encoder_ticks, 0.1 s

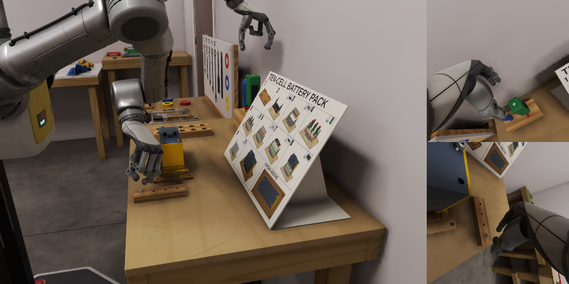R joints 110 50 -116 129 -92 95 -44, 386 -255 51, -33 -28 -90, 65 -76 0, 5, tips 17 35 123, 18 66 124, 7 47 80, -11 44 71. L joints 114 42 -96 50 -81 68 -147, 802 109 326, 1 3 -100, -100 -1 -1, 69, tips 12 -8 134, 26 -93 135, 7 -94 135, -11 -44 71. Torso joints 640. Base. Camera 419 -1038 448, 18 91 -36, 98 -21 -2
3297,2613,725,3520,996,3126,1542,5,17,35,123,18,66,124,7,47,80,-11,44,71,3350,2525,961,2618,1124,2817,370,69,12,-8,134,26,-93,135,7,-94,135,-11,-44,71,640,0,0,2048

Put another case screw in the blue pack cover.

3297,2611,726,3519,997,3126,1543,5,17,35,123,18,66,124,7,47,80,-11,44,71,3350,2525,961,2618,1124,2817,370,70,12,-7,134,26,-94,135,7,-94,135,-11,-44,71,640,0,0,2048
